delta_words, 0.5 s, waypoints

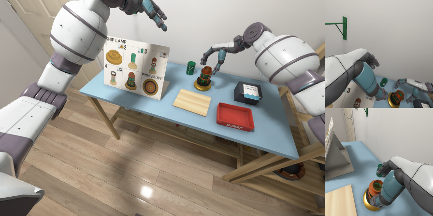R 279 422 657, -34 93 -13, -35 1 94, 86, tips 21 4 153, 34 110 154, 9 111 154. L 2 194 659, 77 64 2, 3 0 -100, 95, tips 21 0 153, 29 -115 155, 6 -115 155. Base. Camera 570, 0 78 62, 100 0 0

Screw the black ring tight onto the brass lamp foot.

R right 8 down 64 away 4 tipnear 4 ccw 13 tipleft 16 open 10t500495500i500505500m500505500 L right 0 close 1t500499500i500501500m500501500 B500500500
